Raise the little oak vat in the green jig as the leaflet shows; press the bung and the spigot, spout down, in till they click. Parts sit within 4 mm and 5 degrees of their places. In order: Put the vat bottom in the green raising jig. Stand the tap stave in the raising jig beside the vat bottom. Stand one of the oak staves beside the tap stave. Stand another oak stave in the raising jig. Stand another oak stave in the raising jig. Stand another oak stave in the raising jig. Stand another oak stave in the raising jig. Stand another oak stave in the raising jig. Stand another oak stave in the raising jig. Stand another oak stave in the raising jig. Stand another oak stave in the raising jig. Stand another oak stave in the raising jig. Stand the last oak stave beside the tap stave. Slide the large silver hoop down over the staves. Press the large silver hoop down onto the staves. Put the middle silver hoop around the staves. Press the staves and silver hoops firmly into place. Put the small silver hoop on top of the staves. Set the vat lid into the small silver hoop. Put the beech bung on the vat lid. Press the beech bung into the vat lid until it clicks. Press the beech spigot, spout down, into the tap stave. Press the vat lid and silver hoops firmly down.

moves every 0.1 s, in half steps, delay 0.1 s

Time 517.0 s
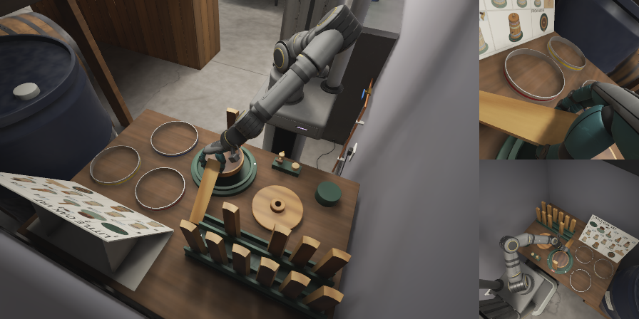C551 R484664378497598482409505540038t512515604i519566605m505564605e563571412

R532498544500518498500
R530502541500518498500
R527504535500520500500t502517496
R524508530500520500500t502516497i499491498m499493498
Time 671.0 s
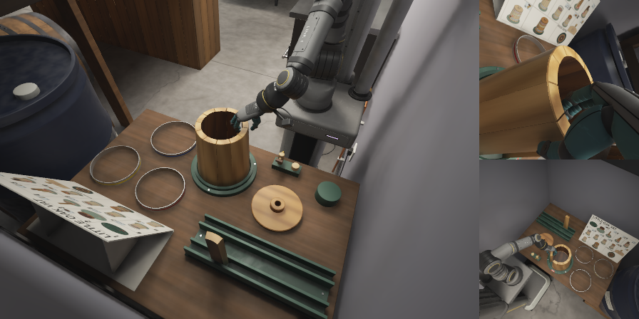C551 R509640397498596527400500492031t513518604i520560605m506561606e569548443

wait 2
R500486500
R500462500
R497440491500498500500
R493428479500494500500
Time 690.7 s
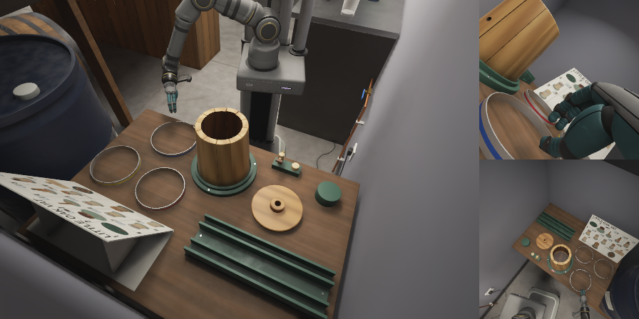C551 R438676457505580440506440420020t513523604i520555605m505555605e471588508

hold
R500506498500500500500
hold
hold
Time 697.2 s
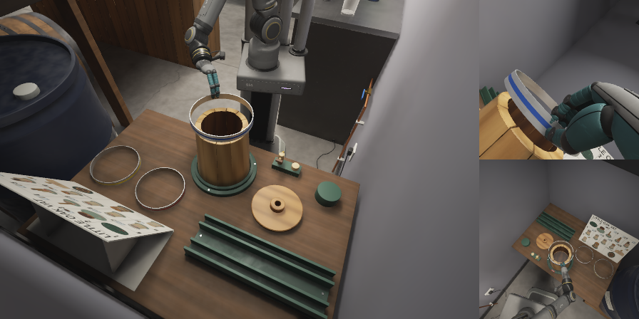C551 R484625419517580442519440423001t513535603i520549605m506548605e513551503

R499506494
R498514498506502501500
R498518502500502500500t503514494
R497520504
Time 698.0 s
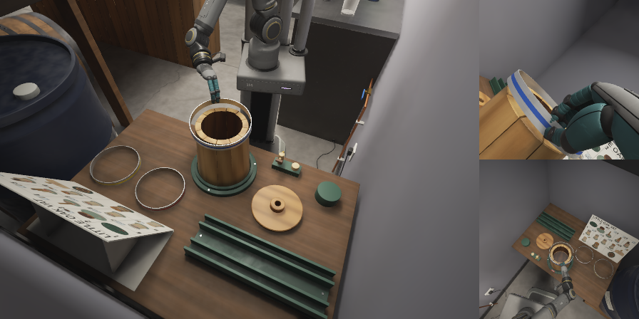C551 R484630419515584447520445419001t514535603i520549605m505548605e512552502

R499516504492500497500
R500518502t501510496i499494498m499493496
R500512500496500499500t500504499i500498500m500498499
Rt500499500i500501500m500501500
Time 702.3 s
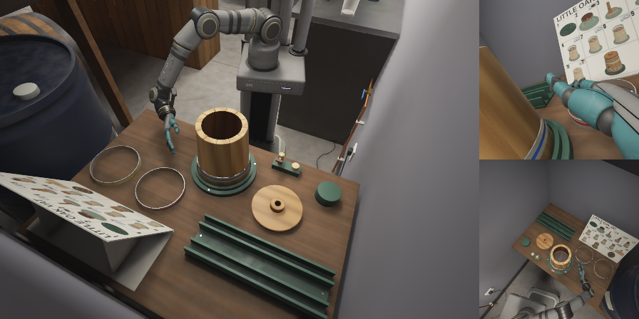C551 R457667413586531459457500410027t554581566i522617585m504624591e474599485

Rt499495505i494482515m500480512
Rt495482511i491454524m500439512
Rt486471510i494433518m501418483
Rt475463501i498441507m501437463
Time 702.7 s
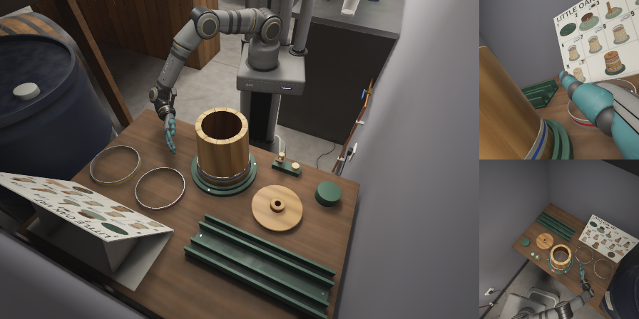C551 R457667413586531459457500410010t549579570i517601598m503601604e474599485

Rt475469494m502470461
Rt482479494i500486497
Rt492490497m501498492
Rt495496498i500497499
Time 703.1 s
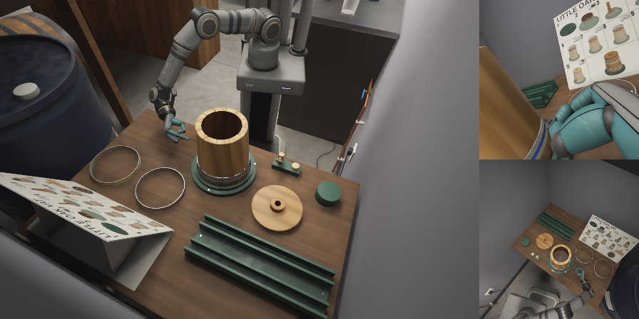C551 R457667413586531459457500410000t521540570i514544606m505537564e474599485

R507510497t498498498i500498500m500500499
R518526491t499499499
R531546485t499500499e494528497
R537560482e497536491
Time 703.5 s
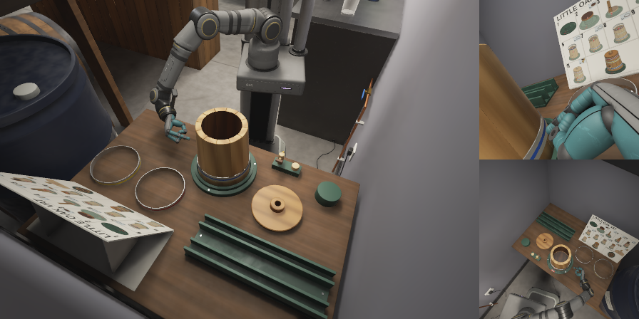C551 R458669413586531459457500410000t518537568i514540605m505536562e474600485

R537562482
R531556485
R524544488
R518528491
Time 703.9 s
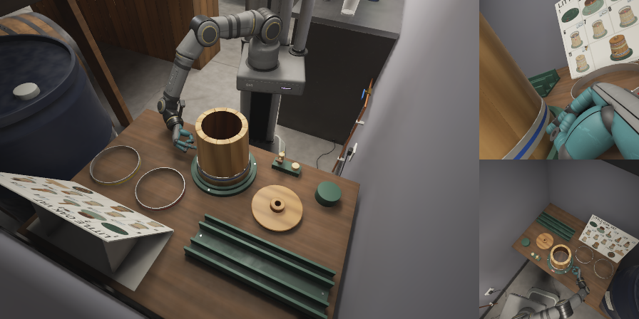C551 R464678410586531459457500410000t518537568i514541605m505536562e473606483

R515516492
R515506494
R513500494
R509494495
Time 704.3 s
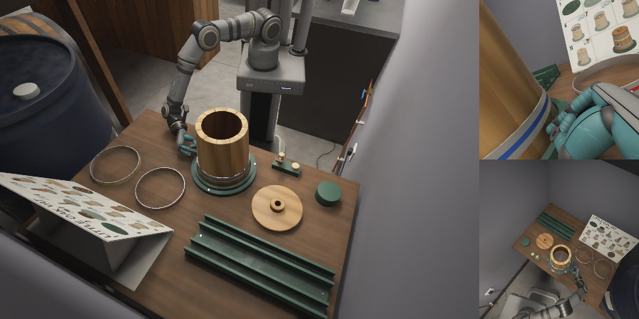C551 R467682409586531459457500410000t518537568i514541605m505536562e474609482

R507490497i500499500
R507486497i500499500
R507486497i500499500
R507486495
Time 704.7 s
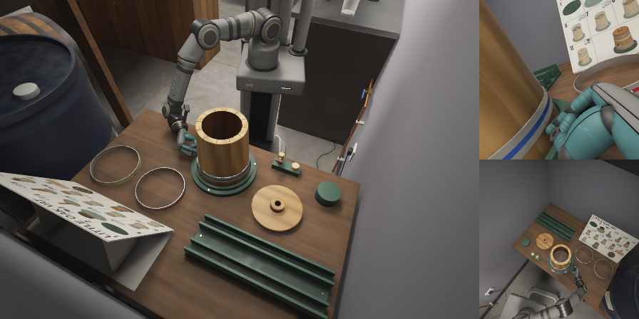C551 R467681408586531458456500410000t518537568i514540605m505536562e474607482

R507486495i500501500
R507484495
R507480497
R507480497
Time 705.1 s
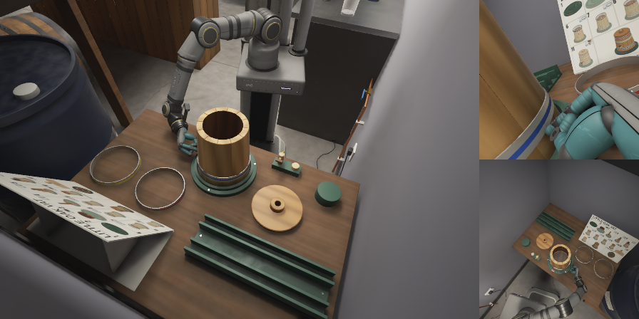C551 R468680408586531459456500410000t518537567i515539604m505536562e474605482

R502482498
R493488503
R487492506i500502501
R480494509
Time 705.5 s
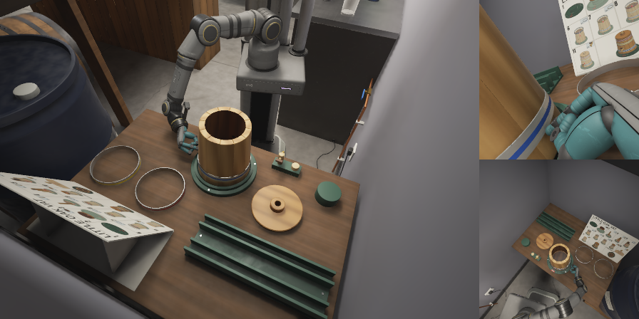C551 R467678408586531459457500410000t518537567i515539604m505536562e474604482

R473484514
R465468517
R458452520
R458442520
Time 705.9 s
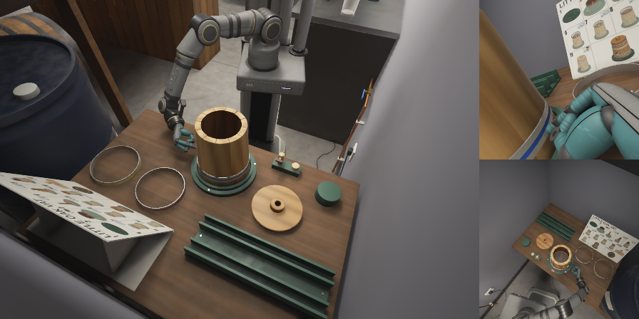C551 R464676410586531459457500410000t518537567i515541605m505536562e474604483

R465452517i500499500
R478468511
hold
hold
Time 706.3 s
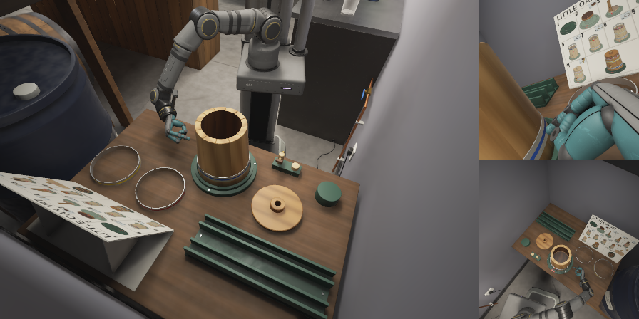C551 R458668413586531459457500410000t518537567i515540605m505536562e474599485

hold
hold
R513518494
R524538488
R537556482
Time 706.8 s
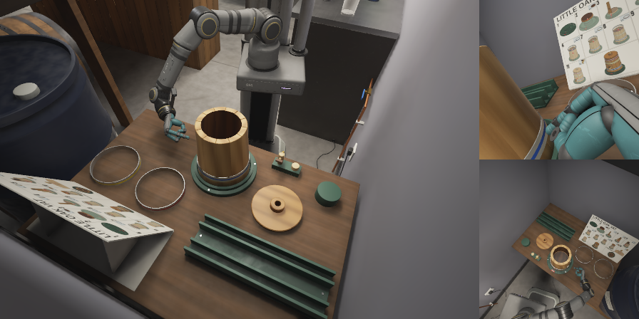C551 R457668413586531459457500410000t518537567i515540604m505536562e474600485

R539564482e497538491
R535560485
R526550488
R520534491
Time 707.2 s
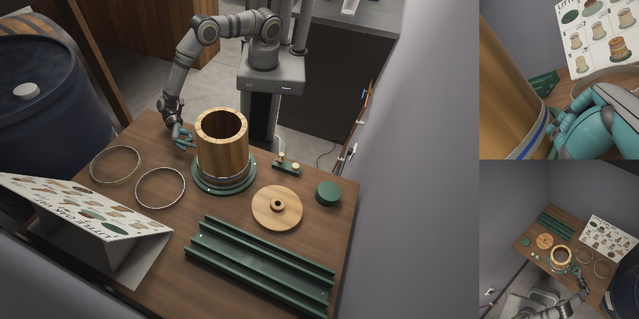C551 R464678410586531459457500410000t518537567i515540604m505536562e473607483

R516520490
R515510492
R515504492
R511496496
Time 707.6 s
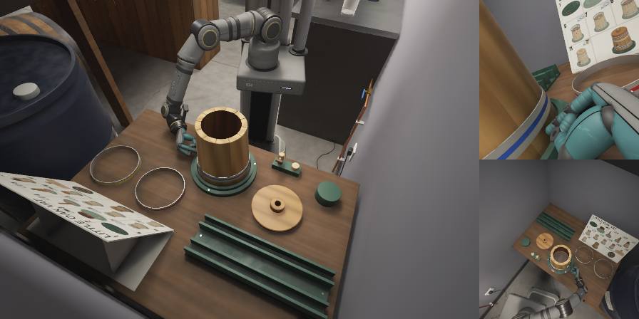C551 R466682409586531459457500410000t518537567i515540604m505536562e473608482

R507492497
R507488497
R507486497i500501500
R507484495
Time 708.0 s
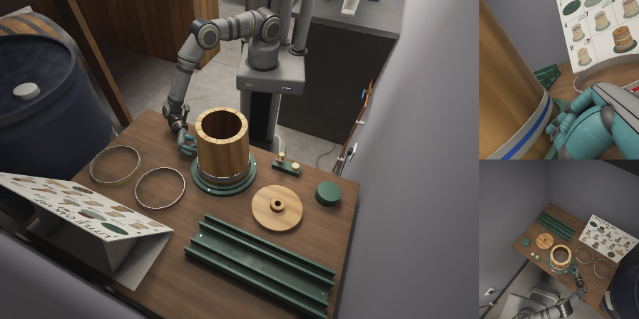C551 R467681409586531458456500410000t518537567i515540604m505536562e474607482

R507484495i500501500
R509484495
R507486497
R507484497
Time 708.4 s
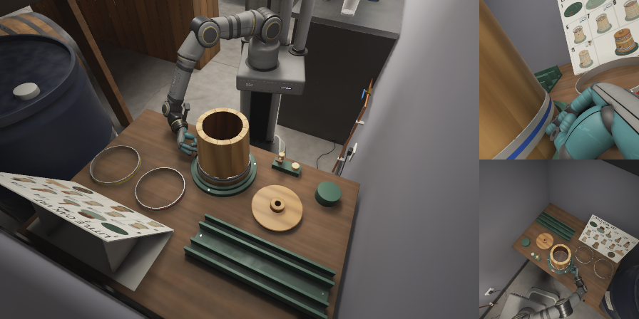C551 R468679408586531458456500410000t518537567i515540604m505536562e474605482

R507484497
R500488500
R491492505
R483494507
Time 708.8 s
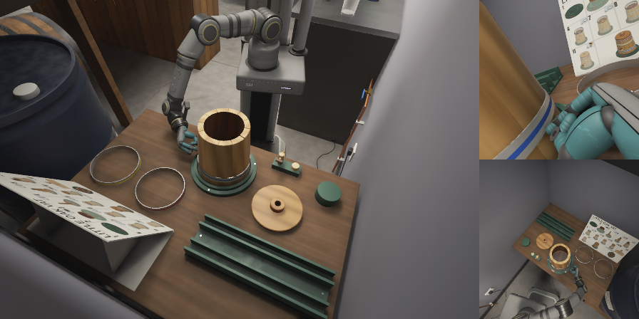C551 R468678408586531459457500410000t518537567i514540604m505536562e474604482

R476492510
R469478515i500497499
R463460518
R456446519
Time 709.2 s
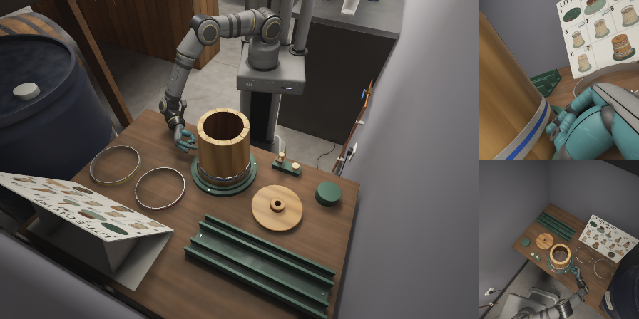C551 R464676410586531459457500410000t518537567i515540604m505536562e474604483

R458442520
R471460514
R485478508
hold
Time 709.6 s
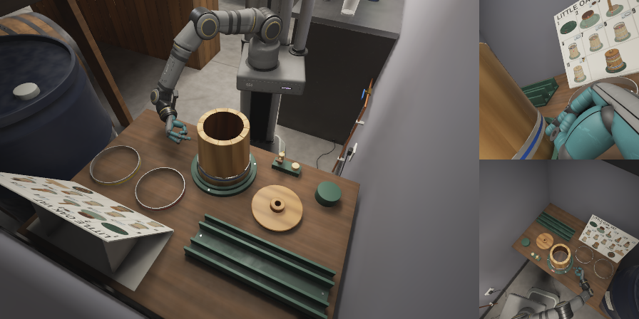C551 R458668413586531459457500410000t518537567i515538604m505536562e473599485

hold
hold
hold
Rt500500502i500503501m500500501
Rt499498515i499515504m499501510
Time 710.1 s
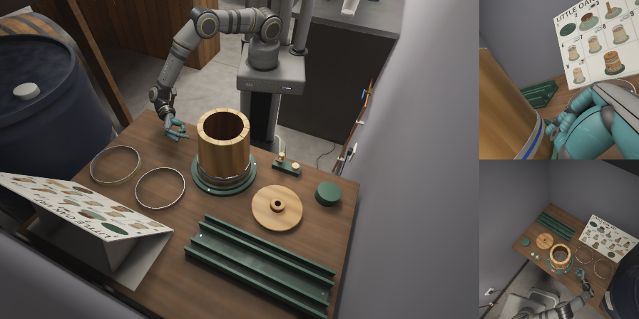C551 R457667413586531459457500410000t518537568i515539604m505536563e473599486

Rt497484532i501533504m499508526
Rt496464534i503541501m499532539
Rt496456522i504535498m501550532
Ri505522496m501540516
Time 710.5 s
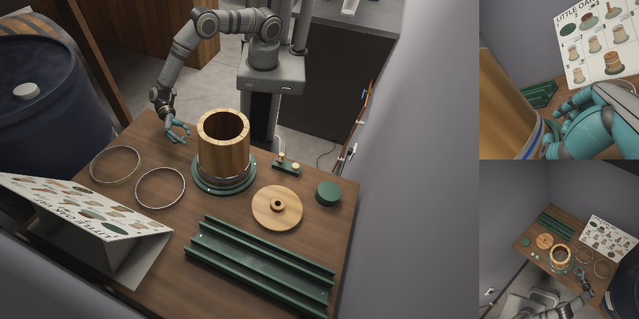C551 R457667413586531459457500410035t514516602i516574608m504553597e473599486

Rt499483499m501524502
Rt500493498m501511499
hold
hold
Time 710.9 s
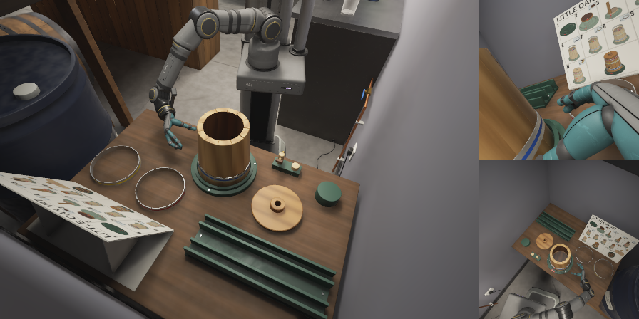C551 R457667413586531459457500410081t513491604i520587605m505588605e473599486

Rm500501500
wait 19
R471496503499504520500t500510501i500494500m500494500
R438494508499510542500t500516501i500489500m500488500
R400492515498518566500t500515501i500488500m500487500
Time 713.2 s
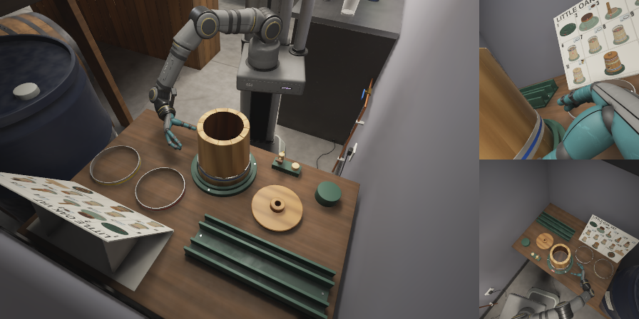C551 R456667414585532458456499410081t513491604i520587605m506588605e473599486

R378492517499522583500t500513500i500489500m500488500e498470524
R363490519497524595500t500513500i500487500m500488500
R359492520498524599500t500513500i500488500m500488500
R357492520498526601500t500513500i500488500m500488500
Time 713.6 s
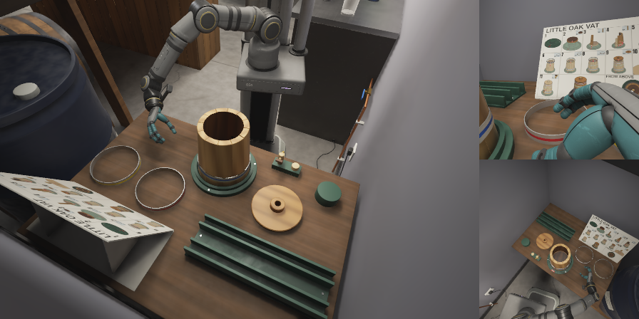C551 R437667416559563449452477415050t513510604i520571605m506572605e473595489

R359496520498526599500t500509500i500489500m500488500
R365500519499526597500t500502500i500495500m500495500
R380510517500524589500t500503500i500496500m500495500
R411532512500518565500m500499500
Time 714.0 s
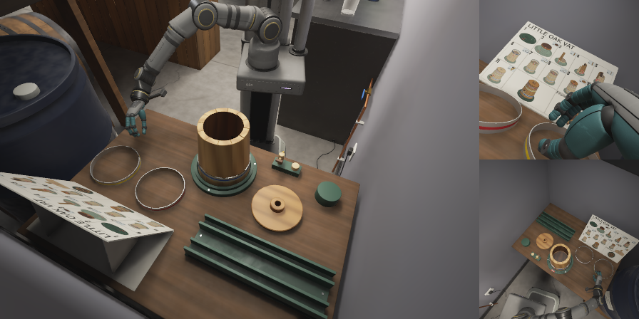C551 R412667419508582443461450422025t513521605i520557605m506559605e472595492

R446554508500510538500t501509498i500495499m500496499
R475568502t500502500i500499500m500499500
R492568501t500499500m500498500
R498548500
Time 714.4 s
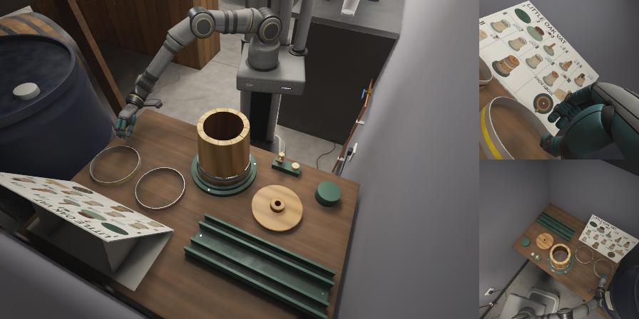C551 R399674421480580444472441425016t513526604i520554605m506556605e469604493

hold
hold
hold
hold
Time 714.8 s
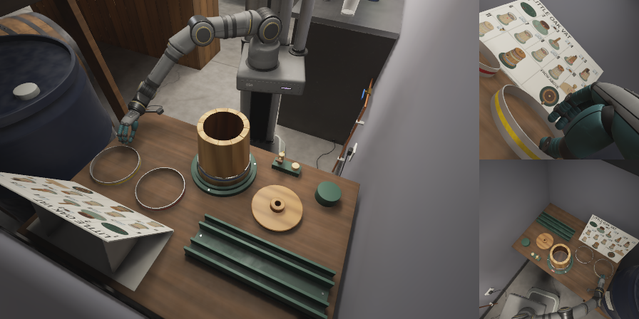C551 R399680421480580444472440425020t513523604i520555605m506555605e469610493

R500518498
R500536498
R500552498
R500552498
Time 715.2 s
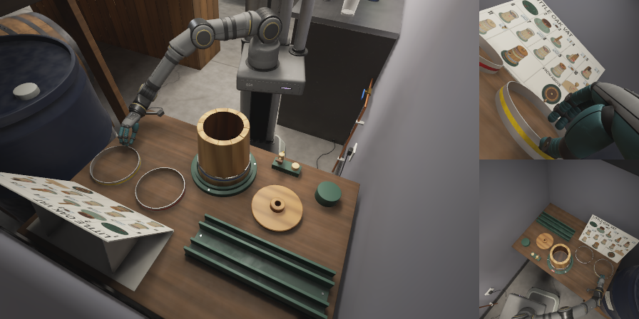C551 R399683421480580444472440425020t513523604i520555605m506555605e469612492

R500536498
hold
R502510498
R502508498t499499501i500497500m500498500
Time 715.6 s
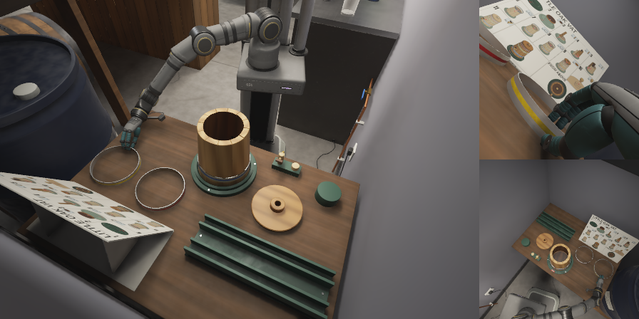C551 R398688421480580444472440425016t513527603i520555605m506555605e469619492

Rt499501501i500495500m500496500
Ri500495500m500496500
Rt500500501i500495500m500495500
Rt500501501i500496500m500495500
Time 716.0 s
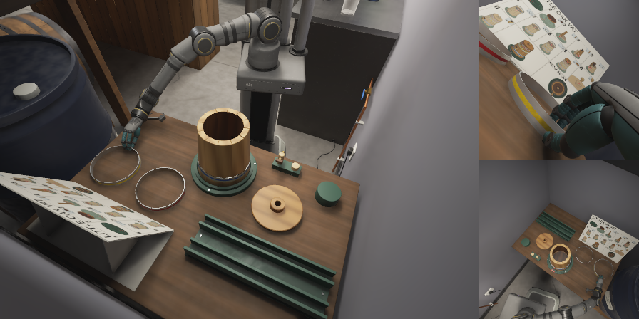C551 R399689421480580444472440425009t513530603i520551606m506552605e469619492

Rt500501501i500499500
Rt500501500i500497499m500499499
Rt501507497i499493498m499497498
R500498498t502514494i498490496m499493496
R500480498t502514493
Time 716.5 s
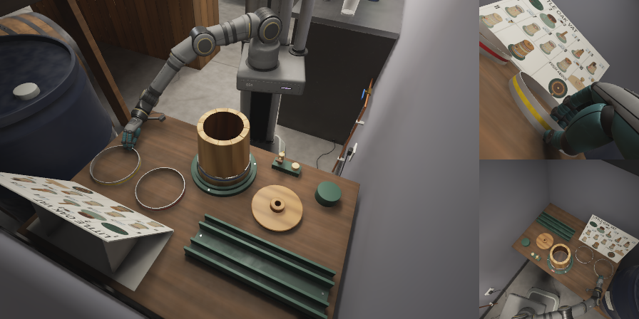C551 R399689420480580444472440425003t513533603i520548606m505548605e469619492

R500456500t502515494i498489496m500492496
R500434500
R500422500e498428512
R500424500i498491497
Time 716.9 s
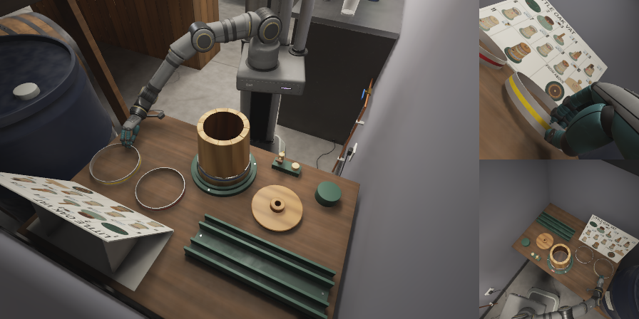C551 R399684420480580444472440425001t513534603i520547605m506547604e469613492

R502432500i498492497
R502454500
Rt503513495i498493497m499493497
Rt503512495
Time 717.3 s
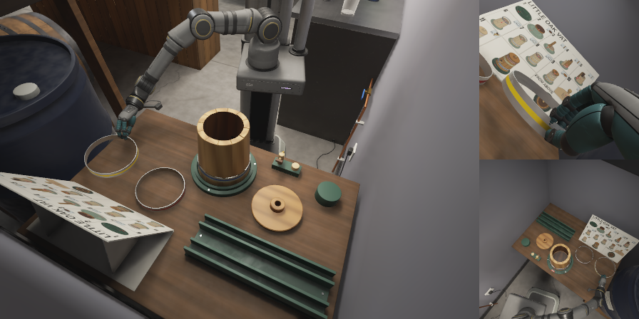C551 R399673421479580444472440425000t512534603i520546605m506548604e469603494

R500496498498500502500
hold
Rt503511496
hold
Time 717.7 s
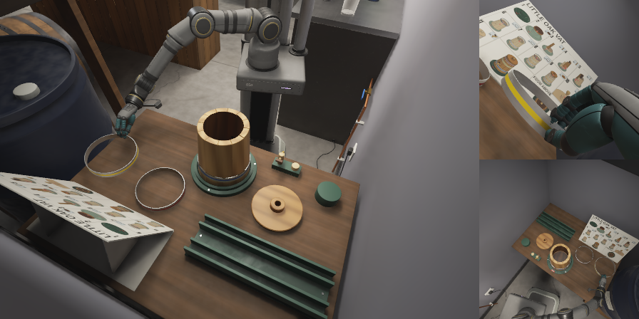C551 R399672420479580444472440425001t512534603i520547605m506548605e469603494

R512484498498504500500
R533460495498510500500
R558430493498518500500
R581408489498524500500
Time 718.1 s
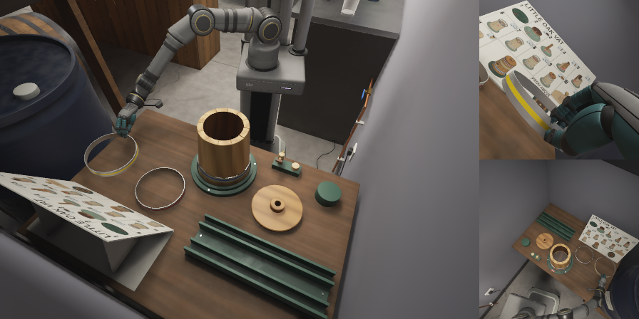C551 R400670420478580444470440426002t513533603i520547605m506547605e470599494

R593394487498526500500
R599390487498528500500
R599390487498528500500
R599390487496528499500
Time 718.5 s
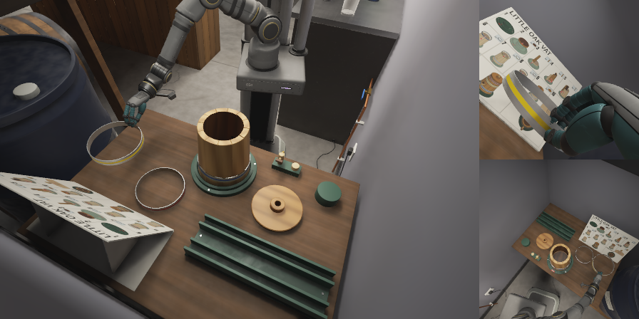C551 R416651418469579447459438433002t513533603i520546605m506547605e484572496

R599388487496528499500
R599388487496528499500
R600388485498530500500
R602392486498530500500
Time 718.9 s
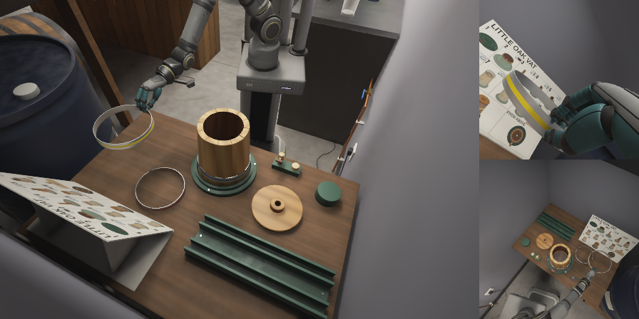C551 R432633416461578451448438442002t513533603i520546605m506547605e503556497

R606406484496528499500
R607428487496524499500i498494498m499494497
R607454489498518500500
R603478488500514500500
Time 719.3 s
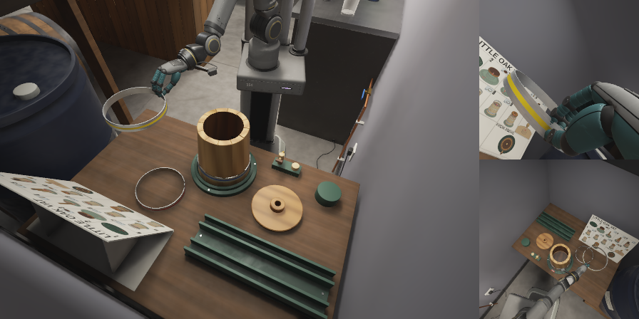C551 R447619414454577456440437451002t513533603i520547605m506547605e517551500

R601496490500512500500
R599508489500510500500
R599514491500508500500i499492497
R597516491500508500500
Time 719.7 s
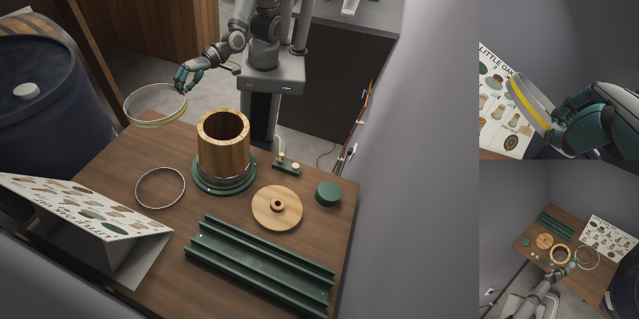C551 R464617413451577460437437455002t513533603i519548606m506547605e525549503

R599516491500508500500
R597516491500508500500
R599516491500508500500
R597518491500508500500
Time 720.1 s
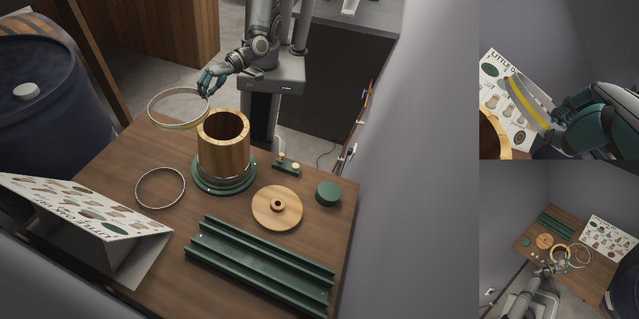C551 R480620412450578462435437458002t513533603i520547605m506547605e527549502

R597518491500508500500
R597516491500508502500
R595516491500508502500
R590516492500508500500
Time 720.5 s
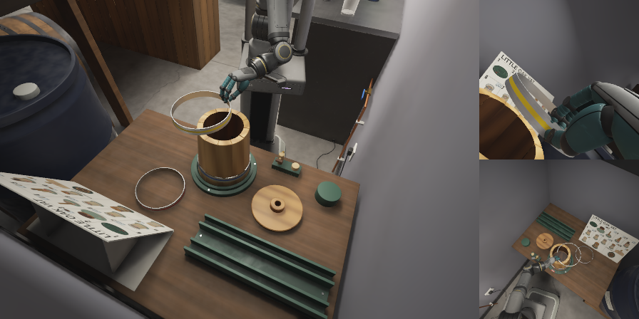C551 R497622410448577464433437461002t513533603i520547605m506547605e528550497

R572512493
R543506497
hold
hold
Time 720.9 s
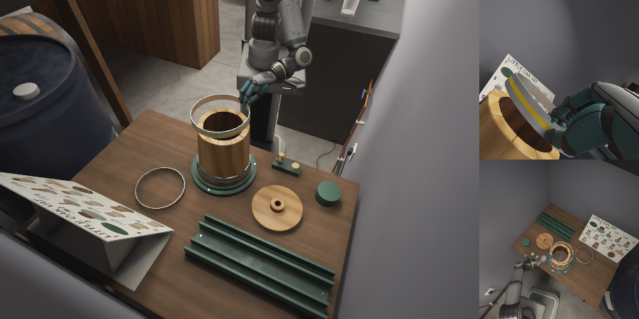C551 R510625409447578466431437464002t513533603i520547605m506547605e529552491

hold
R498500498500500502500
hold
R497498495504500499500
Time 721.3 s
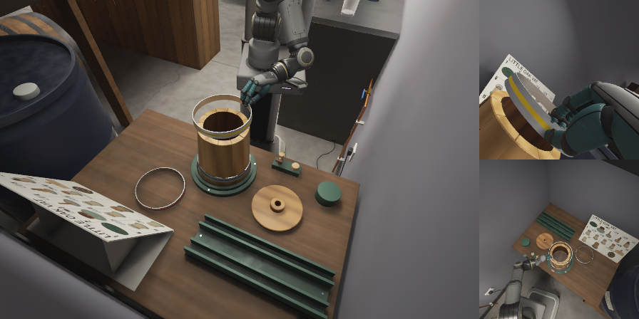C551 R510625409447578466431437464002t513533603i520547605m506547605e529552490

R496496489509500493500
R494496485513500492500
R492500485514500490500
R494506487
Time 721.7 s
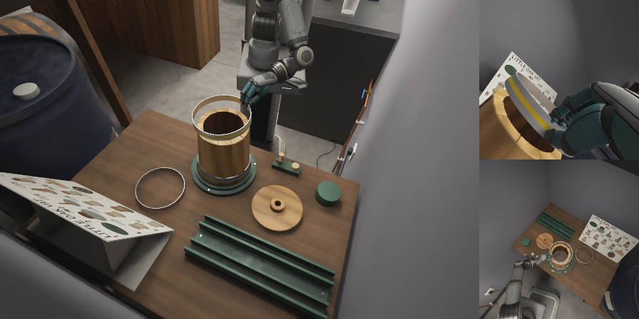C551 R510625408449580470430440461002t513533603i520547605m506547605e529552490

R497514493
R500518498
R502518502500498502500
R504518503499498504500
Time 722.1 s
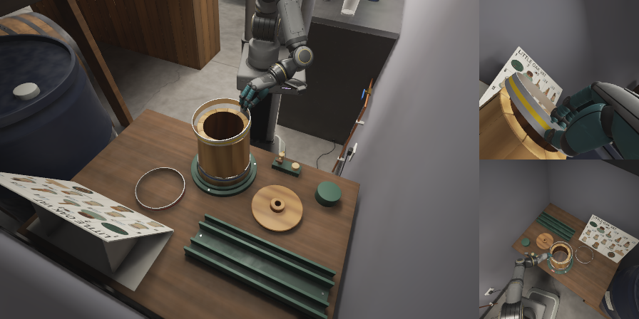C551 R509627407451583473428444459002t513533603i520547605m506547605e528553489

R506516503497500506500
R506516503497500506500
R504516503495500505500e493510481
R502516502495500505500
